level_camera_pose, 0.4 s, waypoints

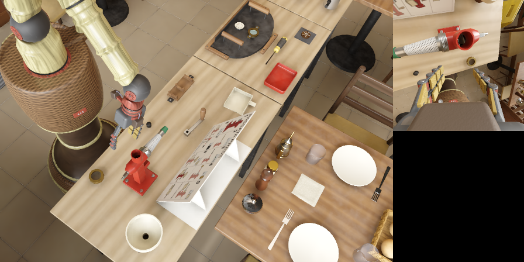R -202 1116 588, -25 96 -12, -65 -26 -72, 80. Base. Camera 1328, 5 87 49, 100 -5 0
R450779397475596488435474428080 B500500500

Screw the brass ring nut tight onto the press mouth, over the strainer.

R433789389488599494491493401080
